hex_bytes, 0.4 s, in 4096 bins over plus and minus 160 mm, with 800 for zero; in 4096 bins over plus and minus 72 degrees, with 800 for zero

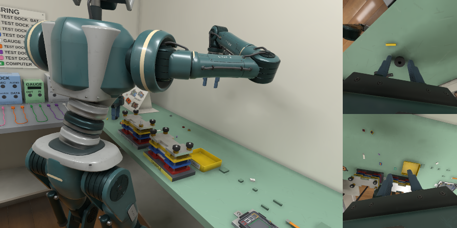R 186 137 957, 0 100 0, 87 1 -49, 40. L -288 431 1250, 0 100 0, 21 0 98, 44. Base. Camera 1269, 3 29 96, 99 -11 0

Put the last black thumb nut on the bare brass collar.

800800800800800800A247FF8017F77FA7FE800FF1800800800
